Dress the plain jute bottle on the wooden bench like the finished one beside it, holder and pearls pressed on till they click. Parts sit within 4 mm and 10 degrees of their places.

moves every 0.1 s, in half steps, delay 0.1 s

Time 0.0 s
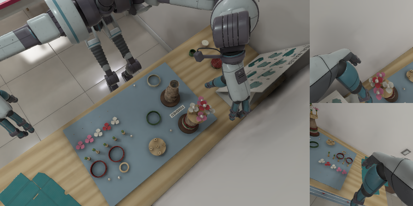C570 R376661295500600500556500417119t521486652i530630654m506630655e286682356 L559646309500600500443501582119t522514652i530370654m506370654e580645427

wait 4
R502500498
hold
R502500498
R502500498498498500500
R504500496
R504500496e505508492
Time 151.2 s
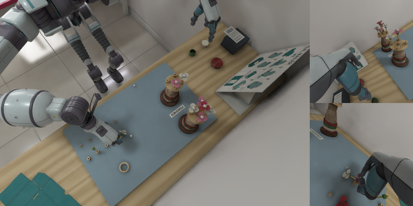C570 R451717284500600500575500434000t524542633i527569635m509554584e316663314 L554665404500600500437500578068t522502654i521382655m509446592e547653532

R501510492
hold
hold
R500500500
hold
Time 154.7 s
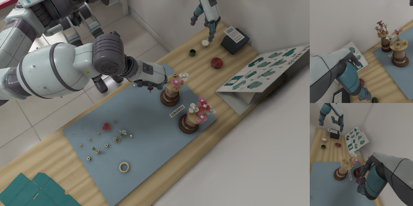C570 R498658327500600500600500502000t524542633i527569635m509554584e363638313 L554665404500600500437500578068t522502654i521382655m509446592e547653532

R584502580500472500500e595498518
R584500580500472498500e594498522
R584502580500474498500e596500526
R580506575500474498500e593506528
R558520555500482500500e564514519
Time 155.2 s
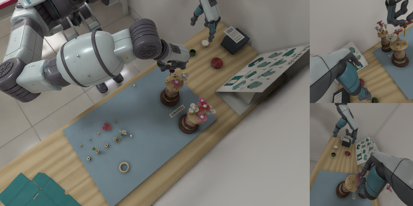C570 R519658347500600500597500526000t524542633i527569635m509554584e387637318 L554665404500600500437500578068t522502654i521382655m509446592e547653532

R533532532500490500500e531518507
R511526509
R500512502
R498500500
hold
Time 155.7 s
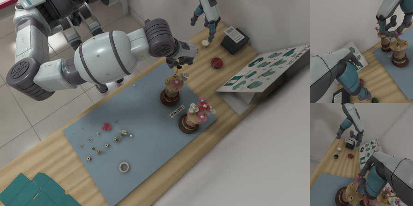C570 R526663353500600500595500532000t524542633i527569635m509554584e396640321 L554665404500600500437500578068t522502654i521382655m509446592e547653532

hold
hold
hold
hold
hold
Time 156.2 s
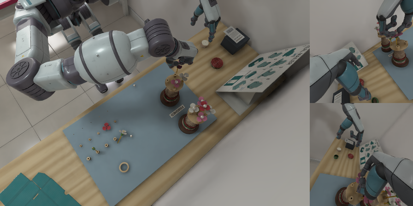C570 R526663353500600500595500532000t524542633i527569635m509554584e396640321 L555665404500600500437500578068t522502654i521382655m509446592e547653532

hold
hold
hold
hold
hold
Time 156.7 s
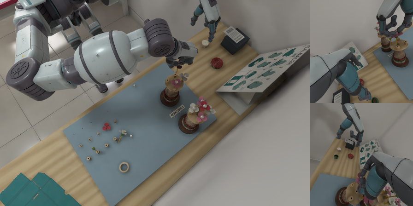C570 R526663353500600500595500532000t524542633i527569635m509554584e396640321 L555665404500600500437500578068t522502654i521382655m509446592e547653532

hold
hold
hold
hold
hold
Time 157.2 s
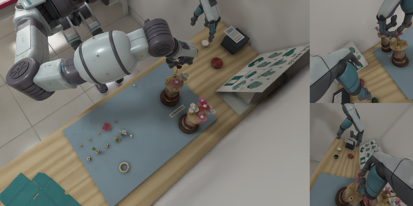C570 R526663353500600500595500532000t524542633i527569635m509554584e396640321 L555665404500600500437500578068t522502654i521382655m509446592e547653532

hold
hold
hold
hold
Rt501503499m500501499
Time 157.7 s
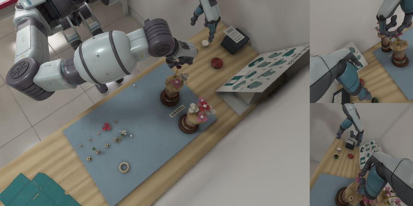C570 R526663353500600500595500532000t524542633i527569635m509554584e396640321 L555665404500600500437500578068t522502654i521382655m509446592e547653532

hold
R498504500
R496506500
R494508501
R494508501
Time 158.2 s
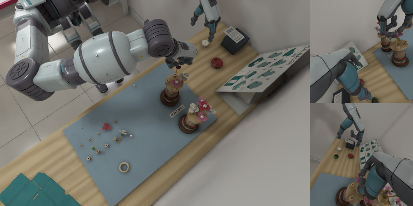C570 R525664353500600500595500532000t524542633i527569635m509555583e396640321 L555665404500600500437500578068t522502654i521382655m509446592e547653532

R492508501
R494508499
R498508500
R504510498
R506512499
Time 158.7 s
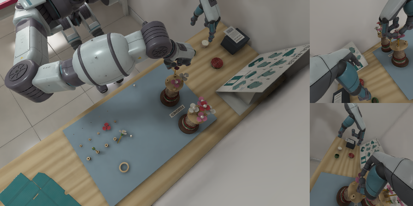C570 R524666354500600500595500532000t524542633i527569635m509555583e394642320 L554665404500600500437500578068t522502654i521382655m509446592e547653532

R506512499
R504510498500504498500
R502510498500506498500
R500510498500508500500
R500512500500508500500
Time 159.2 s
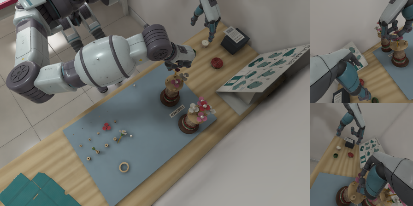C570 R525668353500600500595500530000t524542633i527569635m509555583e395643319 L554665404500600500437500578068t522502654i521382655m509446592e547653532

R502512500500508500500
R502512500500508500500
R502510500500508500500e498490502
R502508500
hold
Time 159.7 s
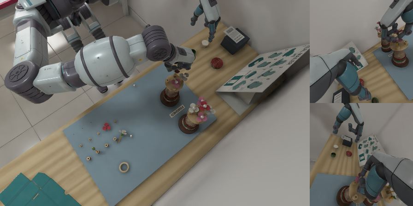C570 R526671353500600500597500523000t524542633i527569635m509555583e394643319 L554665404500600500437500578068t522502654i521382655m509446592e547653532

R500502500500502500500
R500500500500500500500 L500502500
hold
hold
hold
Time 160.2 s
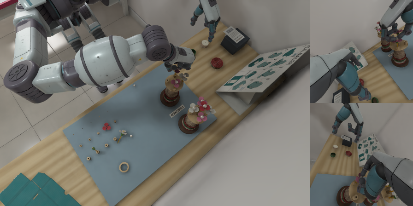C570 R526671353500600500597500523000t524542633i527569635m509555583e394642319 L554665404500600500437500578068t522502654i521382655m509446592e547653532

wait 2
R500500500500492500500
R500500500500484500500
R500502500500476500500
R500502500500472500500
R500500500500476500500
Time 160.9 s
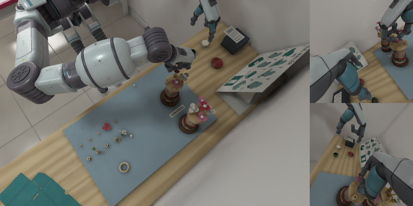C570 R526671353500600500595500532000t524542633i527569635m509555583e395645319 L554665404500600500437500578068t522502654i521382655m509446592e547653532

R500500498500482500500
hold
hold
hold
R498502502
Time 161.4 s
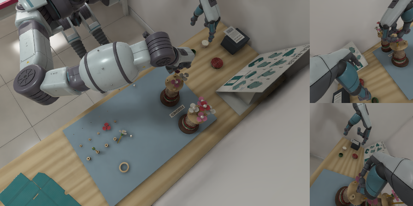C570 R525671353501600500590500544000t524542633i527569635m509555583e397648319 L554665404500600500437500578068t522502654i521382655m509446592e547653532

hold
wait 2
Rt500502500i500498500
Rt500501500i500499500
Rt500499500i500501500
hold
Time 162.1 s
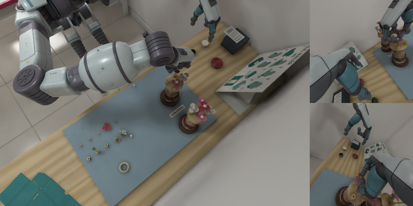C570 R525671353501600500590500544000t524542633i527570635m509555583e397648319 L554665404500600500437500578068t522502654i521382655m509446592e547653532

Rt500498500i500501500
Ri500502500
Rt500496500i499504500
R500496500t501493500i499509500m500500503
R500474500500502500500t500495500i499508500m500499506e503476506
R496450496498506500500t500498500m500500507
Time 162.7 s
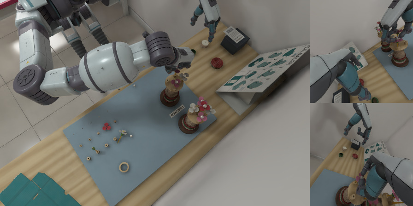C570 R525671353500600500590500544010t524536633i526577635m509555585e397648319 L554665404500600500437500578068t522502654i521382655m509446592e547653532

R478440478496514500500t500501500m500500506 L500500500
R454450457496520500500
R433472434496526500500m500500502e422476479
R422496421494526501500e408486476
R418518419494526501500e404496475
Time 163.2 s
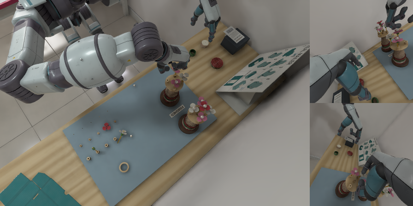C570 R515660343500600497596501530011t524536633i526580635m509554592e388640318 L555665404500600500437500578068t522502654i521382655m509446592e547654532

R422534423494526501500m500500501
R429552430494528499500
R435566435494526499500
R438576437494526501500e425524486
R440578439494526501500e429520490
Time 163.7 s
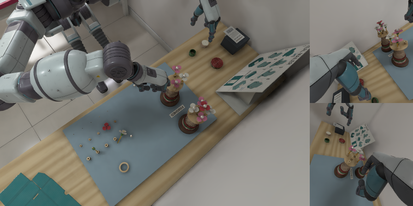C570 R497672325499600491600502507011t524536633i526580635m509554593e364643312 L554665404500600500437500578068t522502654i521382655m509446592e547654532

R440578441494526501500e426524492
R440580441494526501500e428534492
R440578439494526499500e436532495
R440578439494526499500e440532497
R440580439494526499500e440530499
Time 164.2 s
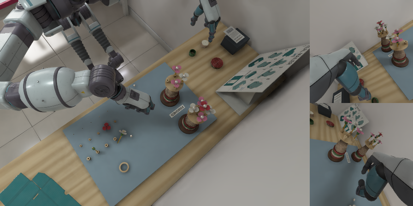C570 R481692309496599487599502483011t524536633i526580635m509554593e347650310 L555665404500600500437500578068t522502654i521382655m509446592e547653532

R442582441494528501500e446530498
R442576441492528501500e451530503
R442580441494526501500e451534503
R446582444494524499500e457536503
R451584448494522499500e461532504
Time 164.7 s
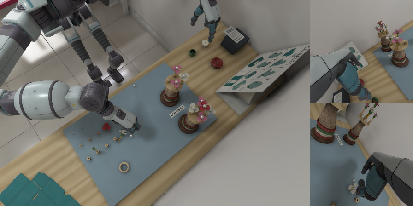C570 R466712294492598483592501460011t524536633i526580635m509554593e332658310 L555665404500600500437500578068t522502654i521382655m509446592e547653532

R466574462496514500500
R482558478
R493534491
R498514498
hold
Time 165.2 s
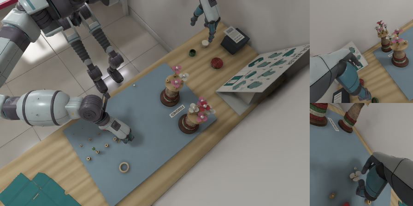C570 R460727287491598482588500453011t524536633i526580635m509554593e326665311 L555665404500600500437500578068t522502654i521382655m509446592e547653532

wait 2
R498512500
R496524500
R496528498
R496522498
R498518498
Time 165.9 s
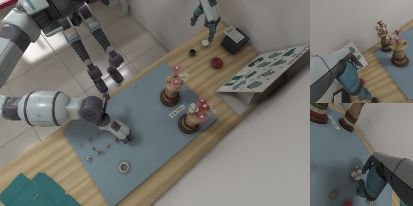C570 R459730287491598482588500453011t524536633i526580635m509554593e326667311 L554665404500600500437500578068t522502654i521382655m509446592e547653532

R498516498
R500512498
hold
hold
hold
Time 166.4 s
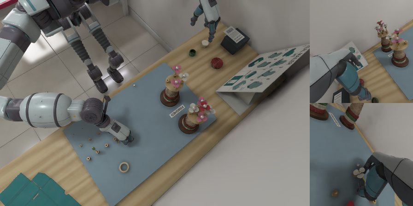C570 R459734286491598482588500453011t524536633i526580635m509554593e326669311 L554665404500600500437500578068t522502654i521382655m509446592e547653532

Rt500501500i500498500
Rt500504500i501495500
hold
Rt500503500i501495500
Rt500502500i500495500
Rt500502500i500495500
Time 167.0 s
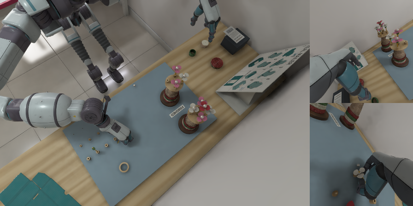C570 R459734286491598482588500453004t524540633i527574635m509554593e326669311 L554665404500600500437500578068t522502654i521382655m509446592e547653532

Rt500503500i500495500
Rt500504500i501495500
Rt500504500i501495500
Rt500504500
Rt500499500i500500499
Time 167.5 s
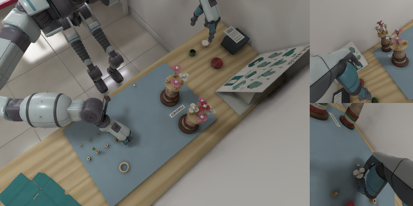C570 R459734286491598482588500453000t524544633i528567636m509554593e326669311 L554665404500600500437500578068t522502654i521382655m509446592e547653532

Rt500501498i500498498m500500498
Rt500502498i500497498m500499496
Rt500504499
Rm500500496
Rm500500496
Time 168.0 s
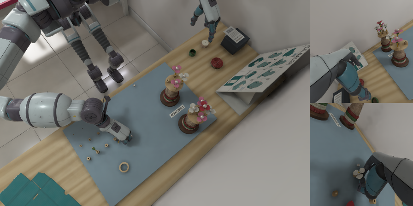C570 R459734286491598482588500453000t524545632i528566635m509554589e326669311 L554665404500600500437500578068t522502654i521382655m509446592e547653532

Rt501501500i500499500m500500496
Rm500500497
hold
hold
R500494500
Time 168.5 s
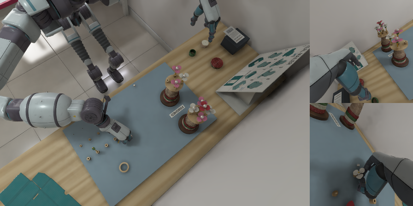C570 R459734286491598482588500453000t524545633i528566635m509554584e326669311 L554665404500600500437500578068t522502654i521382655m509446592e547653532

R500488500
R500486500506500499500e494486501
R498486500513500493500
R498482498519500490500
R498480498521500488500
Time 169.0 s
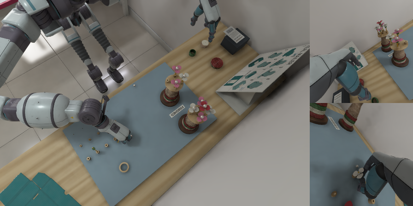C570 R459731286493599487588500453000t524545633i528566635m509554584e325667311 L555665404500600500437500578068t522502654i521382655m509446592e547653532

R500484498519500490500
R500488498515502492500
hold
hold
hold
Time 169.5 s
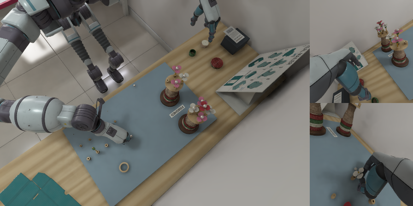C570 R459728287500600500588500452000t524545633i528566635m509554584e322668312 L554665404500600500437500578068t522502654i521382655m509446592e547653532

hold
R498474498508498497500
R498448496517496494500
R499424494523496490500
R497422492527498489500e492482503
R492422477527498489500
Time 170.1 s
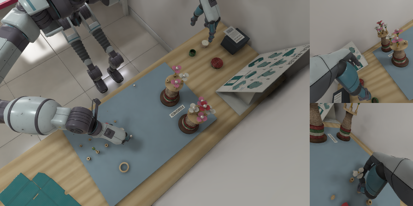C570 R459719287504600509589501454000t524545633i528566635m509554584e320667312 L554665404500600500437500578068t522502654i521382655m509446592e547653532

R486432460527496489500m500500501
R478456441527496489500
R472480425527496489500t500502499i500498499
R469496418527498491500m500501499
R464500420527498491500t500503499i500497499m500501498e515520496
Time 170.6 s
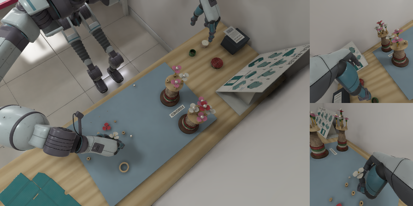C570 R455705277513594532590502457000t524545633i528566635m509554585e320667312 L554665404500600500437500578068t522502654i521382655m509446592e547653532

R451502432527496491500i501497498m500501497e508520497
R437504447527496489500t501503498m500500497e494524501
R425504468527496489500i501497498m500500497e475524507
R417506483525498491500t501504499i501496499m500500497
R416510493525498491500i500496499m500501498
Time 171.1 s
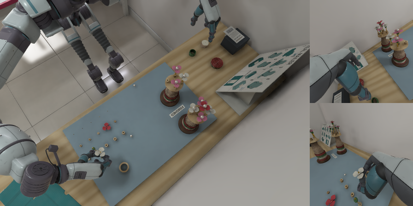C570 R442705262520582554592504461000t524545632i528566635m509555581e320673312 L555665404500600500437500578068t522502654i521382655m509446592e547653532

R424516496527496491500
R440530496523496490500
R462540498521496492500
R480548498519498494500
R492550499517498496500e513520495
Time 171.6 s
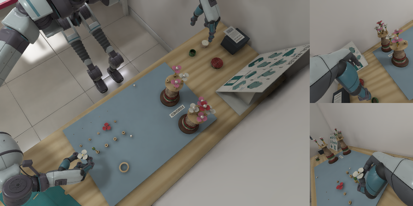C570 R425710262525567570593503464000t524545633i528565636m509556579e312680315 L554665404500600500437500578068t522502654i521382655m509446592e547653532

R496550500515498496500t500503498i500497498
R498542498513498495500m500499502
R500528498508498497500t500502499i500498499m500499503
Rm500499504
Rt501502499
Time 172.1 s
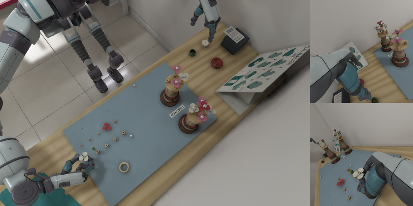C570 R423720262526557578594503466000t524545633i528566635m509555581e315686315 L554665404500600500437500578068t522502654i521382655m509446592e547653532

Rm500500503
hold
R498502500
R494506497
R492508497
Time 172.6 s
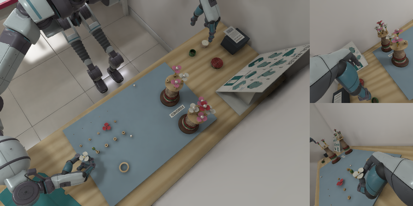C570 R423720262526557578594503466000t524545633i528566636m509555585e315686314 L554665404500600500437500578068t522502654i521382655m509446592e547653532

R492510497
R494510497
R494510497
R496508498
R498508500
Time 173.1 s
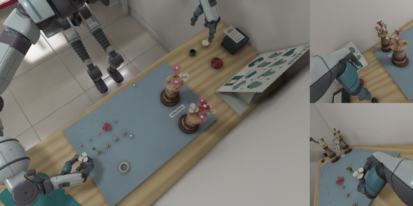C570 R422723261526557578594503466000t524545633i528566636m509555585e315687315 L554665404500600500437500578068t522502654i521382655m509446592e547653532

R500508500
R500508500
R500506500
R500504500
hold
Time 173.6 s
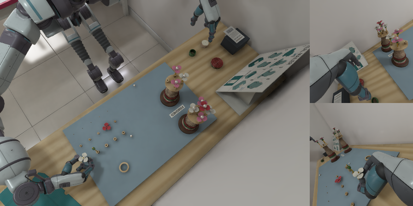C570 R421725261526557578594504466000t524545633i528566636m509555585e315687315 L554665404500600500437500578068t522502654i521382655m509446592e547653532

hold
R500504500
R500508500
R500512500
R500512500
R500512500
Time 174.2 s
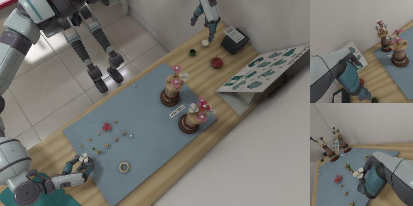C570 R421726261526557578594504466000t524545633i528566636m509555585e315688315 L554665404500600500437500578068t522502654i521382655m509446592e547653532

R500510500
hold
hold
hold
Rt500501500i500499500
Rt499500500i500499500
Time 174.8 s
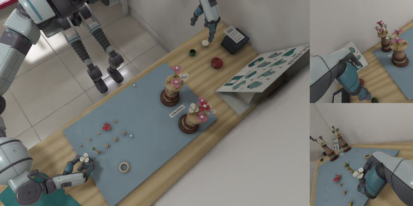C570 R421728261526557578594504466000t524545633i528566636m509555585e315689315 L554665404500600500437500578068t522502654i521382655m509446592e547653532

Rt500499500i500501500
hold
Rt501499500i500502500
Rt501498500
Rt500495500i499505500
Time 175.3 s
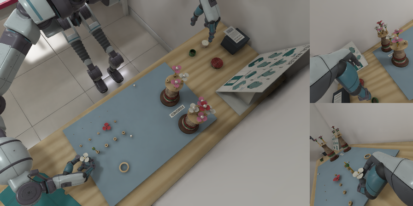C570 R421728261526557578594504466000t524543633i528567636m509555585e315689315 L554665404500600500437500578068t522502654i521382655m509446592e547653532

R500500498t500492500i499511499m500500504
R494498481t500490501i499513499m500499506
R488494460t500493501m500500506
R484490446t500498500i499504500
R486484448498500502500t500501499m499500502
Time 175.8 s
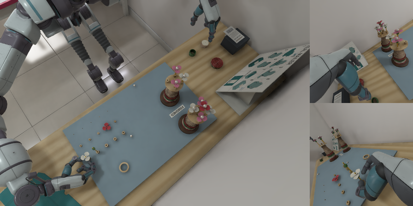C570 R420728257526557578594503466014t524533634i526581635m509554591e318689314 L554665404500600500437500578068t522502654i521382655m509446592e547653532

R489454469491508507500t500502499
R497418492482514514500
R505390511476520518500
R519388524474522519500
R546414541472522521500
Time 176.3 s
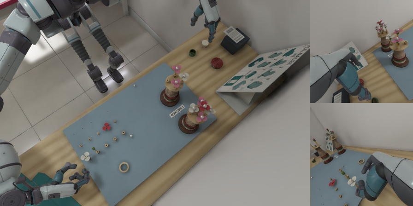C570 R418714251527566570590507458013t524534633i526581635m508554592e315682314 L554665404500600500437500578068t522502654i521382655m509446592e547653531

R574446558472522521500
R591476570474522519500e483462506
R595492573474522519500e498464502
R594504575474522519500e515468496
R594518575474522519500e531474489
